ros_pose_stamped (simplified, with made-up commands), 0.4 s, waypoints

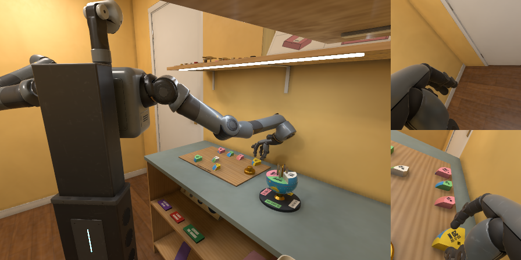R 376 -680 67, 1 20 -98, 93 35 8, 67, tips 17 34 122, 27 81 124, 6 153 101, -16 85 121. L 417 443 397, 0 -1 -100, -100 -1 0, 96, tips 17 13 122, 29 -106 123, 6 -107 125, -18 -107 121. Base. Camera -666 -384 495, 97 7 -25, 6 -100 -1
right_pose: {position: {x: 0.3760, y: -0.6801, z: 0.0674}, orientation: {x: -0.565, y: -0.819, z: -0.084, w: 0.052}}
right_gripper: {position: 0.0670}
right_thumb: {thumb_x: 0.0173, thumb_y: 0.0337, thumb_z: 0.1216}
right_index: {index_x: 0.0267, index_y: 0.0811, index_z: 0.1245}
right_middle: {middle_x: 0.0056, middle_y: 0.1532, middle_z: 0.1013}
right_ring: {ring_x: -0.0160, ring_y: 0.0851, ring_z: 0.1210}
left_pose: {position: {x: 0.4170, y: 0.4433, z: 0.3968}, orientation: {x: 0.710, y: -0.704, z: 0.003, w: 0.005}}
left_gripper: {position: 0.0960}
left_thumb: {thumb_x: 0.0169, thumb_y: 0.0127, thumb_z: 0.1220}
left_index: {index_x: 0.0291, index_y: -0.1060, index_z: 0.1235}
left_middle: {middle_x: 0.0056, middle_y: -0.1069, middle_z: 0.1246}
left_ring: {ring_x: -0.0180, ring_y: -0.1070, ring_z: 0.1210}
base: {forward: 0.0000, left: 0.0000, turn_left: 0.000}

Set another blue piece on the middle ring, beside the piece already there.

right_pose: {position: {x: 0.3999, y: -0.6709, z: 0.0425}, orientation: {x: -0.566, y: -0.818, z: -0.083, w: 0.051}}
right_gripper: {position: 0.0673}
right_thumb: {thumb_x: 0.0176, thumb_y: 0.0334, thumb_z: 0.1214}
right_index: {index_x: 0.0265, index_y: 0.0813, index_z: 0.1245}
right_middle: {middle_x: 0.0056, middle_y: 0.1533, middle_z: 0.1012}
right_ring: {ring_x: -0.0164, ring_y: 0.0853, ring_z: 0.1213}
left_pose: {position: {x: 0.4164, y: 0.4436, z: 0.3969}, orientation: {x: 0.710, y: -0.704, z: 0.003, w: 0.005}}
